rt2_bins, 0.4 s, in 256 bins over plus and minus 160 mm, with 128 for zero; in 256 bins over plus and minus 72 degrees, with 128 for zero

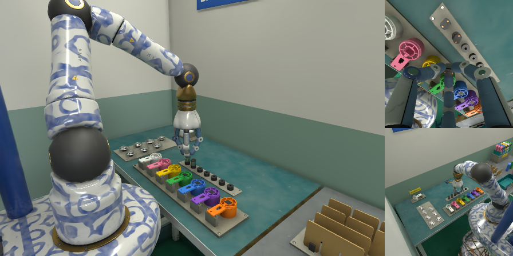R 403 90 87, 1 0 -100, 30 -95 0, 13, tips 0 -15 146, 12 7 146, -13 7 146. Base. Camera -41 -468 416, 61 73 -32, 77 -64 -1

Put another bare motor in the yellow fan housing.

0 99 136 125 127 127 74 255 128 128 128 128 128 128 128 128 128 128 128 128
